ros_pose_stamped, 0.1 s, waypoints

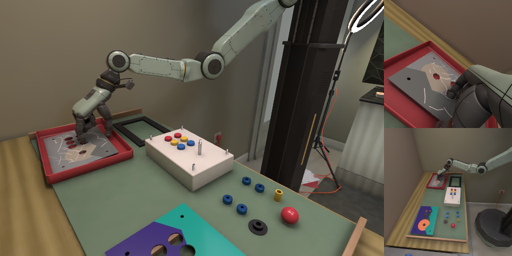R 815 149 834, -4 -2 -100, 90 42 -5, 35, tips 18 19 149, 19 92 150, 8 54 76, -13 51 67. Base. Camera 687 861 1166, -26 -87 -41, -96 27 3
pose: {position: {x: 0.8147, y: 0.1493, z: 0.8337}, orientation: {x: -0.537, y: -0.843, z: 0.020, w: 0.013}}
gripper: {position: 0.0347}
thumb: {thumb_x: 0.0183, thumb_y: 0.0191, thumb_z: 0.1486}
index: {index_x: 0.0190, index_y: 0.0916, index_z: 0.1499}
middle: {middle_x: 0.0082, middle_y: 0.0541, middle_z: 0.0760}
ring: {ring_x: -0.0133, ring_y: 0.0513, ring_z: 0.0672}
base: {forward: 0.0000, left: 0.0000, turn_left: 0.000}

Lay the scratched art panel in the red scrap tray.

pose: {position: {x: 0.8148, y: 0.1493, z: 0.8329}, orientation: {x: -0.537, y: -0.843, z: 0.021, w: 0.014}}
gripper: {position: 0.0384}
thumb: {thumb_x: 0.0183, thumb_y: 0.0155, thumb_z: 0.1485}
index: {index_x: 0.0190, index_y: 0.0966, index_z: 0.1499}
middle: {middle_x: 0.0082, middle_y: 0.0536, middle_z: 0.0780}
ring: {ring_x: -0.0133, ring_y: 0.0508, ring_z: 0.0692}
base: {forward: 0.0002, left: 0.0000, turn_left: 0.000}
